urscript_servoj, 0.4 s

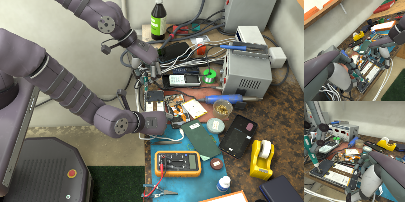R joints -42 49 -32 116 -33 -27 65, 637 15 796, 5 50 -87, 100 0 6, 39, tips 15 4 134, 15 82 134, 7 35 80, -9 32 70, -22 32 62. L joints -42 28 -34 108 20 15 -27, 609 113 895, 3 -8 -100, -94 33 -5, 3, tips 15 -33 139, 24 -49 140, 7 -54 141, -9 -29 61, -22 -33 54. Torso joints 422. Camera 605 -506 1549, 3 63 -78, 100 -4 1
servoj([-0.7251, 0.8507, -0.5616, 2.0305, -0.5737, -0.4631, 1.1352]) # right
rq_move(168) # right
set_thumb([0.015, 0.004, 0.134]) # right
set_index([0.015, 0.082, 0.134]) # right
set_middle([0.007, 0.035, 0.080]) # right
set_ring([-0.009, 0.032, 0.070]) # right
set_little([-0.022, 0.032, 0.062]) # right
servoj([-0.7346, 0.4815, -0.5944, 1.8801, 0.3423, 0.2570, -0.4634]) # left
rq_move(248) # left
set_thumb([0.015, -0.033, 0.139]) # left
set_index([0.024, -0.049, 0.140]) # left
set_middle([0.007, -0.054, 0.141]) # left
set_ring([-0.009, -0.029, 0.061]) # left
set_little([-0.022, -0.033, 0.054]) # left
set_torso([0.422])

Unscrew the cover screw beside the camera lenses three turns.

servoj([-0.7254, 0.8556, -0.5619, 2.0294, -0.5699, -0.4667, 1.1330]) # right
rq_move(174) # right
set_thumb([0.014, 0.006, 0.134]) # right
set_index([0.016, 0.078, 0.133]) # right
set_ring([-0.009, 0.032, 0.069]) # right
servoj([-0.1940, 0.5048, -0.0914, 1.6093, 0.4354, 0.7219, -1.1908]) # left
rq_move(255) # left
set_thumb([0.016, -0.041, 0.137]) # left
set_index([0.023, -0.046, 0.138]) # left
set_middle([0.006, -0.048, 0.138]) # left
set_little([-0.022, -0.033, 0.055]) # left
